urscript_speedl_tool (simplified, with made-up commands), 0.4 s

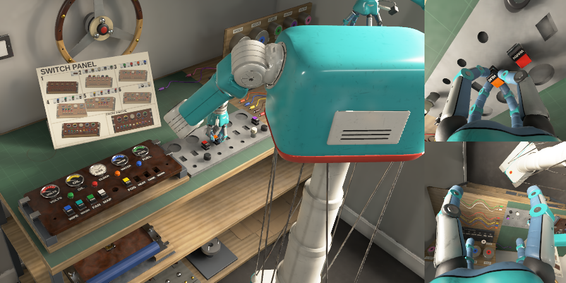R 536 637 1439, 0 100 0, -100 0 -9, 126, tips 0 -73 123, 72 0 123, 0 72 123, -72 0 123. L 78 1071 1391, 0 100 1, -76 0 -65, 16, tips 0 16 124, 21 0 123, 0 -14 124, -20 0 123. Base. Camera 1111, 4 62 79, 100 -6 0

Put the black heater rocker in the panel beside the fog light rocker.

right: speedl(in_tool([0.000, 0.000, 0.000, 0.00, 0.00, 0.00]), a=5)
right: rq_move(0)
right: set_thumb([0.000, 0.000, 0.000])
right: set_index([0.000, 0.000, 0.000])
right: set_middle([0.000, 0.000, 0.000])
right: set_ring([0.000, 0.000, 0.000])
left: speedl(in_tool([0.000, 0.011, -0.075, 0.00, 0.00, 0.00]), a=5)
left: rq_move(255)
left: set_thumb([0.000, -0.036, -0.019])
left: set_index([-0.045, 0.000, -0.022])
left: set_middle([0.000, 0.038, -0.028])
left: set_ring([0.047, 0.000, -0.025])
set_base([0.000, 0.000, 0.000])
